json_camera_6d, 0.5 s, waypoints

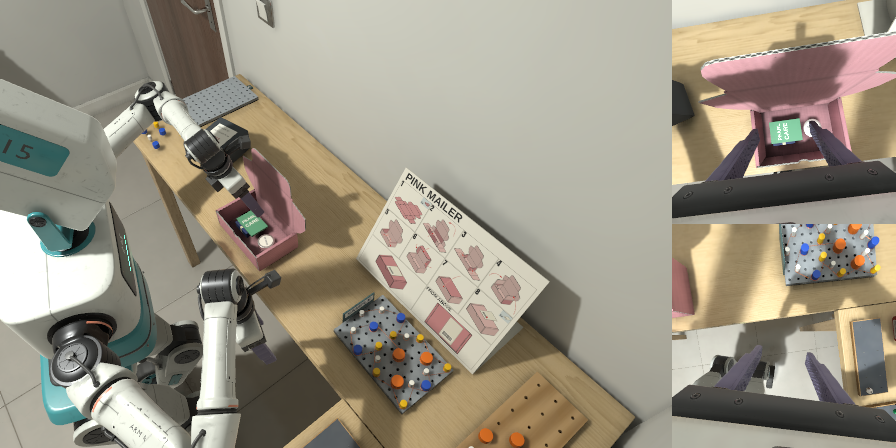R -159 253 1064, 16 55 82, 39 73 -57, 80. L -238 -63 1321, 24 43 87, 63 61 -48, 92. Base. Camera 1125, 0 -62 -79
{"right": {"position": [-0.159, 0.253, 1.064], "rotation": [0.909, -0.405, 0.099, 0.386, 0.728, -0.566], "gripper": 0.080}, "left": {"position": [-0.238, -0.063, 1.321], "rotation": [0.736, -0.665, 0.127, 0.633, 0.609, -0.478], "gripper": 0.092}, "base": [0.000, 0.000, 0.000]}

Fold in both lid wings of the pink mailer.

{"right": {"position": [-0.159, 0.253, 1.064], "rotation": [0.909, -0.405, 0.099, 0.386, 0.728, -0.566], "gripper": 0.080}, "left": {"position": [-0.238, -0.063, 1.322], "rotation": [0.731, -0.670, 0.131, 0.639, 0.606, -0.473], "gripper": 0.092}, "base": [-0.040, -0.003, 0.146]}
